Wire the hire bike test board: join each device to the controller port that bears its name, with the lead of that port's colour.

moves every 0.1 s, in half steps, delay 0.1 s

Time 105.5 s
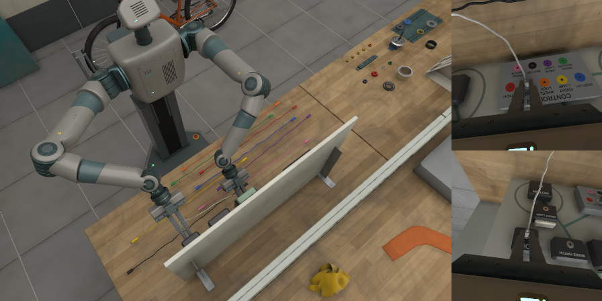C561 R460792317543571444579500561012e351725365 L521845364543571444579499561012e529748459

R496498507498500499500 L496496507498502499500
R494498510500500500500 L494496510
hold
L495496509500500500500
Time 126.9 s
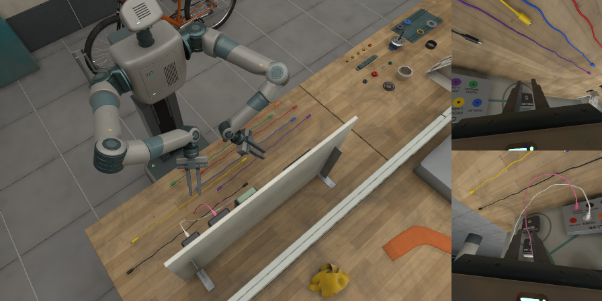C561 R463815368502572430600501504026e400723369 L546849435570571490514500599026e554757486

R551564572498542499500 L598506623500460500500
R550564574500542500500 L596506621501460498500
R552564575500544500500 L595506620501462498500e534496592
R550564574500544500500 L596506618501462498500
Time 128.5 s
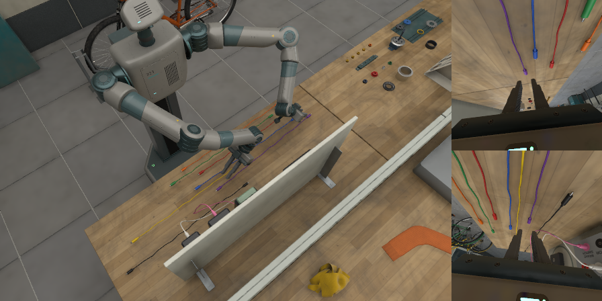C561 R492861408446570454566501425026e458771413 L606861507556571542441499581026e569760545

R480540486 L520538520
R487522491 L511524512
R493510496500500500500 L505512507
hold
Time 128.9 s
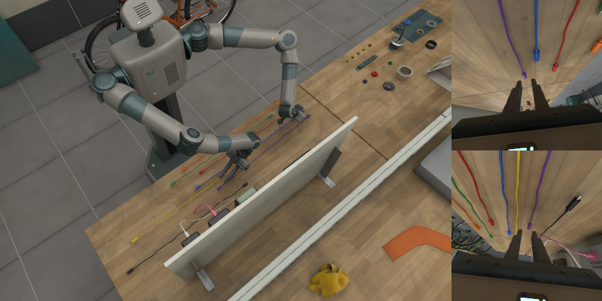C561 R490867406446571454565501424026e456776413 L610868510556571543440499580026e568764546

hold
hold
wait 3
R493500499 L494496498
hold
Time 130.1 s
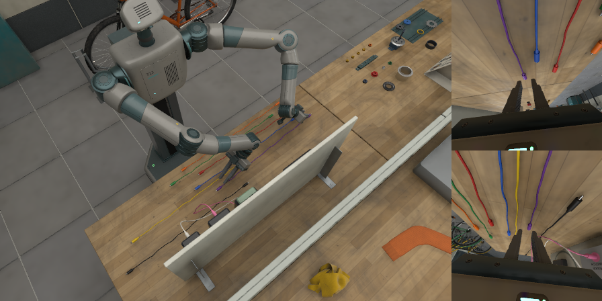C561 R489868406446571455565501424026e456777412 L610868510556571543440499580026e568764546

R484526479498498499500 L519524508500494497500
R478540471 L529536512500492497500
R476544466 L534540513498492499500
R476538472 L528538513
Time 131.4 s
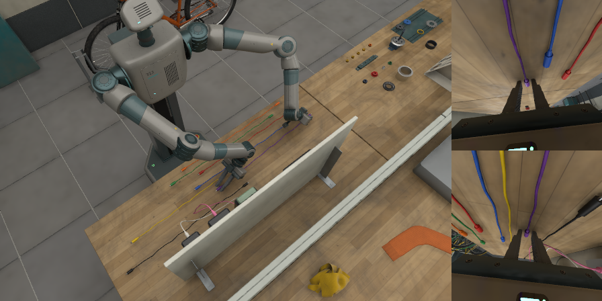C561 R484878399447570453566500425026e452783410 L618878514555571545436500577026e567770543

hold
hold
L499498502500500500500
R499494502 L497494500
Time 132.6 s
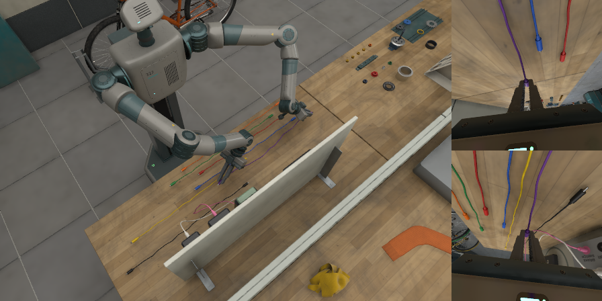C561 R487862402456571445578500437012e453770405 L616863507564571531457500590012e568762551

R516420524500456500500 L491478482500520500500
R517422523500456500500 L491474479500524500500e496500526
R519430521502454501500 L486464473500532500500
R521434518500454500500 L484454466498540499500
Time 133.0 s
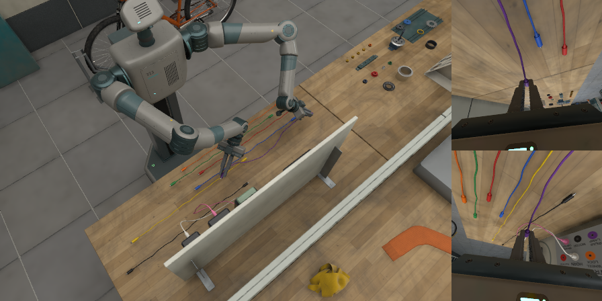C561 R490850406471571436591499458012e454758404 L615860504567571522469500595012e568760556

R524442515499452502500 L482448459498544499500
R525448511500450500500 L481448458498542499500
R528456508500450500500 L480452459500538500500
R529460503500450500500 L480454462501534498500
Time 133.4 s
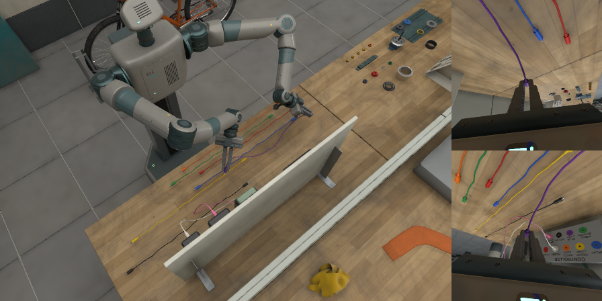C561 R495841408489571430599500483012e453748403 L612852498571571506491500600012e567757564

R530466502500450500500 L480458465501530498500
R530468502500450500500 L479458463500528500500
R524476502500460500500 L474452457500532500500
R517482501500472500500 L469442447500536500500e491494532
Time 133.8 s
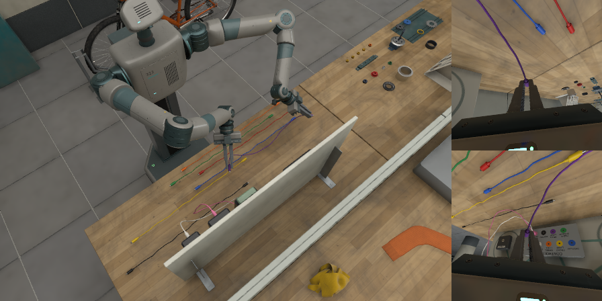C561 R500835408508571430599500511012e451740401 L609846492571571494508500600012e566755568

R507492501500484500500 L462430436500544500500e491490532
L457422430498548499500
L454418424498550499500
R497498500 L451416424500552500500
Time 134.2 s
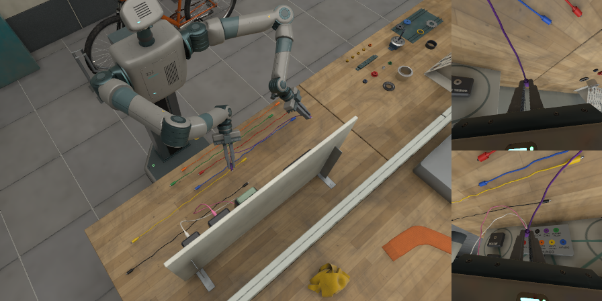C561 R502834408514571431598500520012e450737400 L604836482567571478531500595012e564753573

L451416424500552500500
R497496500500498500500 L451416424500552500500
R503494500500492500500 L453422431498546499500
R508492499500482500500 L458430438498542499500
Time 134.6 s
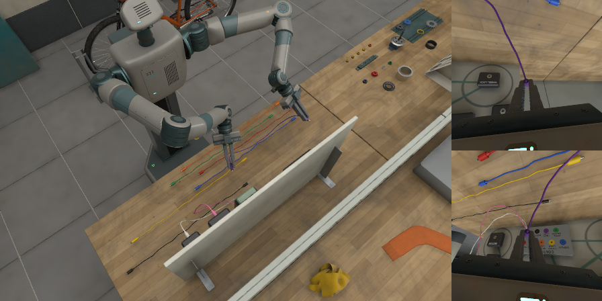C561 R502834408515571431598500521012e450737400 L597823470558571461557499582012e563750577

R518488497500470500500 L466442447498534499500
R527486496500460500500 L475454455500528500500
R534488494501454498500 L481464458500524500500
R542494488501450498500 L489468454500522500500e506480474
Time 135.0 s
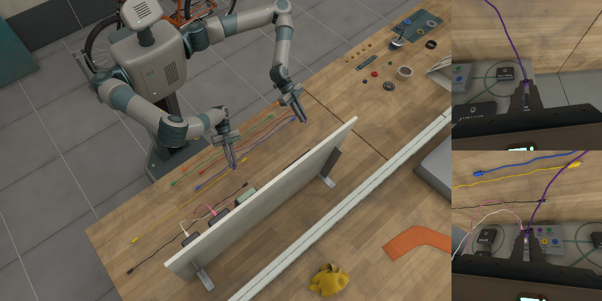C561 R505833408526571434593500537012e448734398 L592814462550571450571499570012e563747578

R549516473501454498500 L502472442500518500500
R556542459500460500500 L514480434500516500500
R562570442500472500500 L516486448
R561592431 L513494466
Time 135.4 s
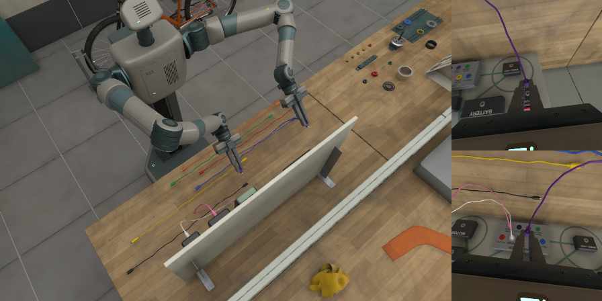C561 R513836403541571443582500558012e443733393 L593811453545571445578499563012e564744573

R561602426 L514498475
R559602424e502608491 L522502471
R556592424500498497500e498610493 L535504453
R555576426e495596496 L545508438
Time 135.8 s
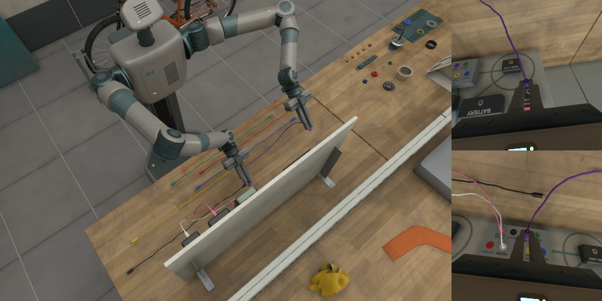C561 R524852392543571445579500562012e443746391 L596811448544571445579500562012e565743569

R544552435 L545508438
R536530449 L536506449
R522512468 L522504468
R511502483 L511498483
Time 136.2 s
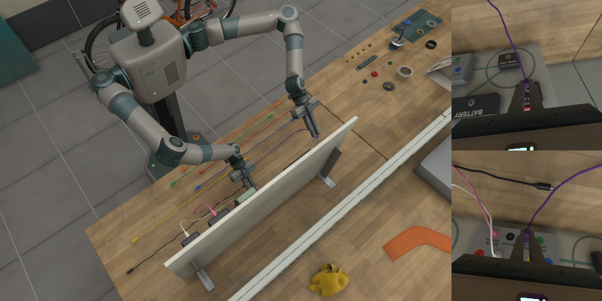C561 R531861382544571445578500562012e442757391 L603813438544571445579499562012e567742559

hold
hold
hold
hold
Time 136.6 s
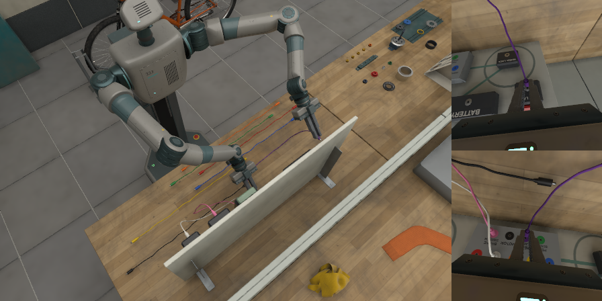C561 R533861380544571445578499562012e442759391 L604813437544571445579500562012e568742556

hold
R501498496499502502500 L500496494
R503498490 L502494488500502500500
R506498487 L504494485
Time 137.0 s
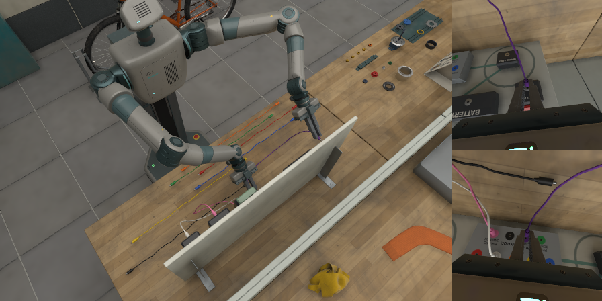C561 R533861380544571444579500562012e442759391 L605813436544571445579499562012e568742556

R506498487 L507496485
R509498487498500499500 L507496485497500500500
R509496487 L509496484
R510496485 L511496483
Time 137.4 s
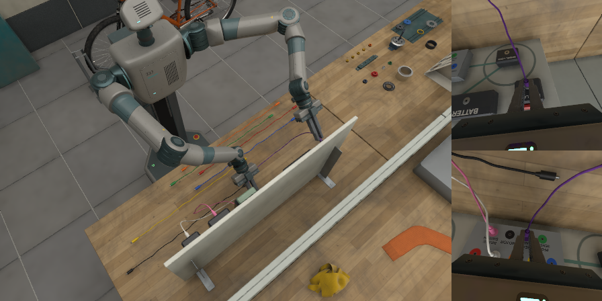C561 R534861378543571444579500561012e443759392 L606812434543571444579500561012e568741554

R508496481497500497500 L513496482497500497500
R511496478 L514496480
R514496475 L517496477
R516496472495500496500 L522496474495500496500
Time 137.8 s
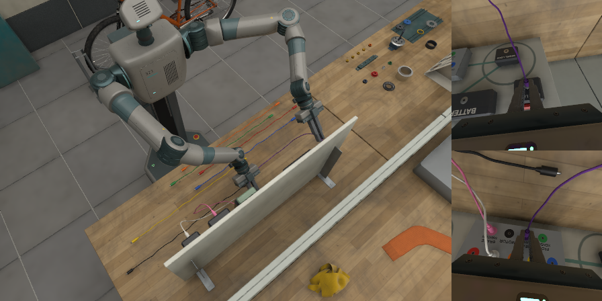C561 R536861376544570444579500562012e443760392 L607813433543571444579500561012e568741552

R515494470 L521496476
R515494470 L521494476494500495500
hold
R516494472494502495500
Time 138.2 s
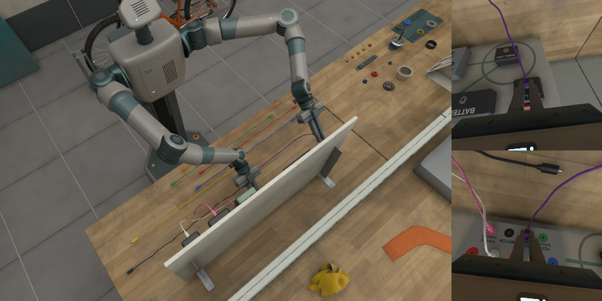C561 R536861376544571444579500562012e444761393 L608813432543571444579501561012e568742549

hold
hold
hold
R507496482495500496500 L510496485495500496500
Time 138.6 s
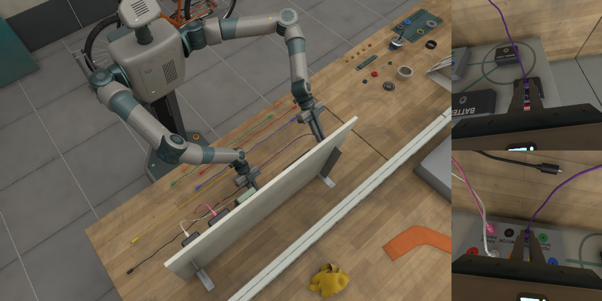C561 R536861376543571444579500562012e444761393 L608813432543571444579501561012e568742549

R501496493497500497500 L501496496497500497500
R496498502498500499500 L496498502498500499500e498496512
R492498506 L492498506
R492498506500500500500 L490498505500500500500
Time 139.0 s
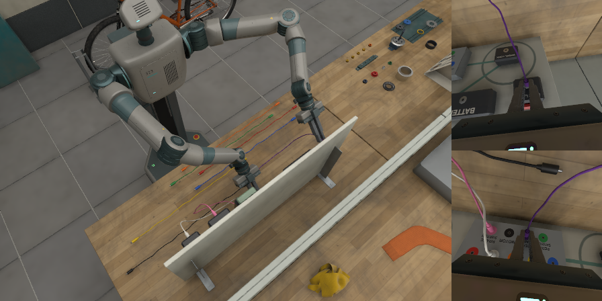C561 R536861376543571444579500562012e444760392 L608813432543571444579501561012e568741550

hold
hold
hold
hold
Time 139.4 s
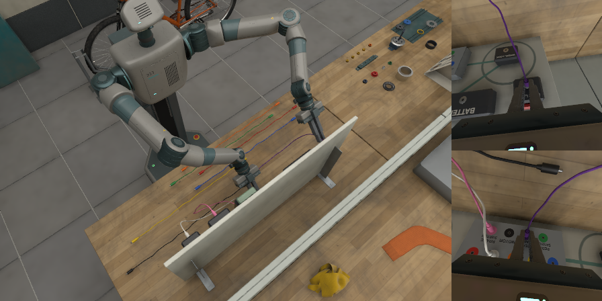C561 R536861376544570444579500562012e443760392 L608813432543570444579500561012e568741552

R496496502500500500500 L495494503500500500500 B500500500
hold
hold
hold
R496496502500500500514 L493494502500500500516
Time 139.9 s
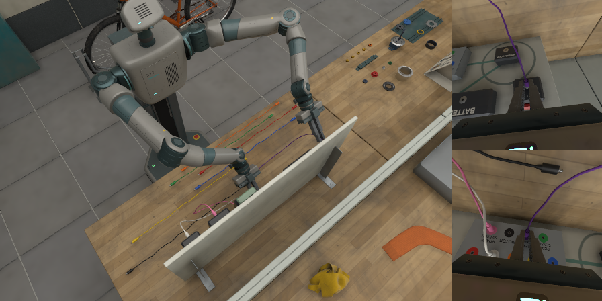C561 R536861376544570444579500562012e443760392 L608813432543570444579501561012e568741552

hold
hold
L497498500
R492492506 L495496503
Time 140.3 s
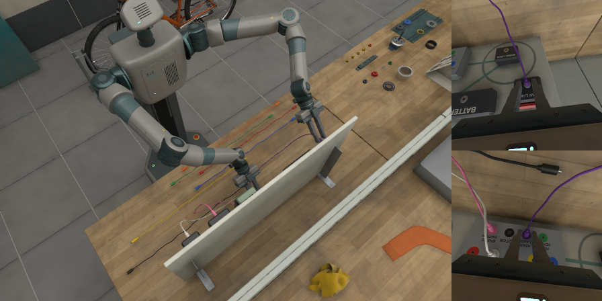C561 R536861376544570444579500562026e443760392 L607812432543570444579501561028e568741552

R481478523 L486484517
R462460544500504500500 L470466535
R443444567500508500500 L458448553500496500500
R426438587500514500500 L447440568500492500500
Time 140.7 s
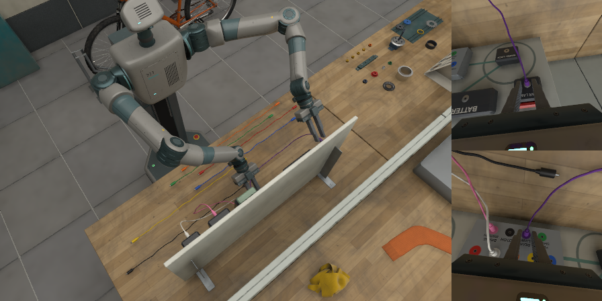C561 R535859378544571444579500562026e443757391 L607811433543571444579501561028e568740555

R414444598500520500500 L441442576500486500500
R403452596500526500500 L432454574502480501500
R387462577499532502500 L421472559502472501500e494488519
R373470544499536502500 L412490536502468501500
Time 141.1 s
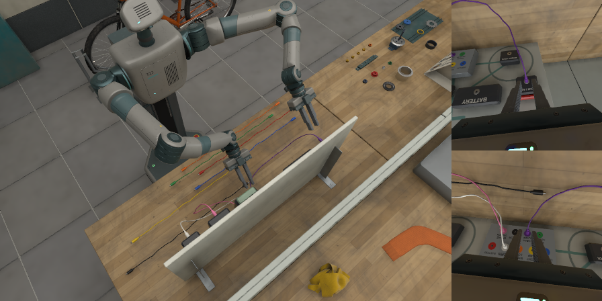C561 R522850393538570440584500554026e443750391 L598802445546570446575501566028e566740565

R364484500499540502500 L408514506500466500500
R359494459500542500500e462498465 L409530478500466500500
R360502433500542500500 L410542461500468500500
R363506420500540500500 L412548452501470498500
